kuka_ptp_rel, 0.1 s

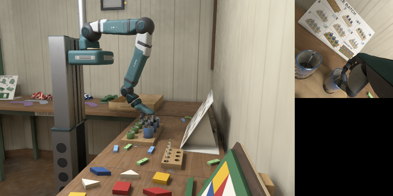R joints 18 82 122 -65 0, 404 -94 84, 7 -2 -100, 95 -30 7, 0, tips 18 38 106, 21 50 107, 6 45 63. Torso joints 977. Base. Camera 534 -1296 456, -11 98 -17, 99 11 0

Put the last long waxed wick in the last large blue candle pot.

SET_thumb({thumb_x 0.0, thumb_y -3.1, thumb_z 0.0})
SET_index({index_x 0.0, index_y 3.0, index_z 0.0})
